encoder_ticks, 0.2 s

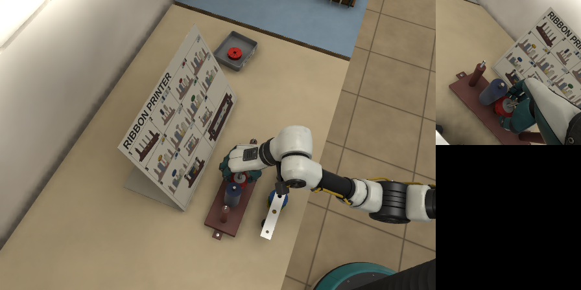R joints 40 15 86 12 -86 4, 617 -340 73, 0 1 -100, 99 -11 0, 41, tips 15 19 124, 21 76 126, 4 75 125, -12 69 121, -28 71 109. Torso joints 300. Base. Camera 705 56 977, -2 -48 -88, -100 -3 5
2507,2220,3030,2180,1073,2097,41,15,19,124,21,76,126,4,75,125,-12,69,121,-28,71,109,300,0,0,2048

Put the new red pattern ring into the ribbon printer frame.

2482,2217,3014,2178,1114,2095,26,17,46,117,20,59,122,4,65,123,-12,69,121,-28,71,109,300,0,0,2048
